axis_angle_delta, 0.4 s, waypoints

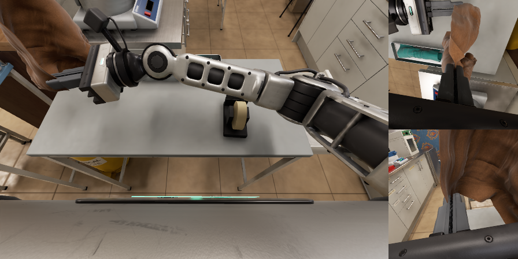R 336 270 1013, -12 99 -11, 99 12 0, 2. L 405 291 1179, 14 -15 -98, 15 98 -13, 2. Base. Head 0 62. Camera 104 0 1249, 47 0 -88, 0 -100 0

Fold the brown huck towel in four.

right position: -0.2 -1.2 0.3; rotation: -1.00 -0.02 -0.02 3.7; gripper: 0.0
left position: -0.1 -0.3 0.4; rotation: -0.26 0.42 0.87 5.5; gripper: 0.1
base: 0.0 0.0 0.0
head: 0.1 -0.1
